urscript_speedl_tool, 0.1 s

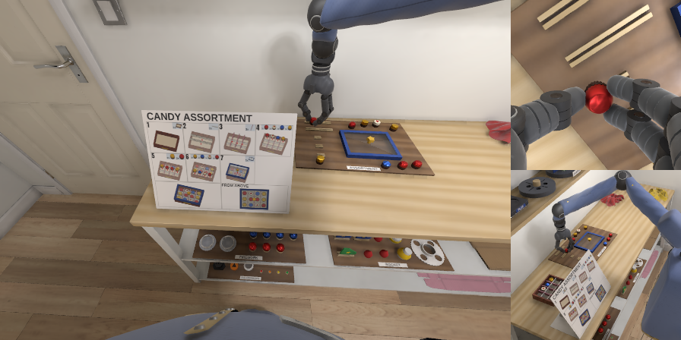R 236 463 699, 7 100 -5, 76 -9 -64, 17, tips 0 -21 176, 15 19 178, -15 19 178. Base. Camera 554, 0 74 67, 100 0 0

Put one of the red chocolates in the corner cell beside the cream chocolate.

speedl(in_tool([-0.181, -0.149, -0.017, 0.01, -0.10, 1.26]), a=5)
rq_move(251)
set_thumb([0.000, 0.000, 0.000])
set_index([0.000, 0.000, 0.000])
set_middle([0.000, 0.000, 0.000])
set_base([0.000, 0.000, 0.00])
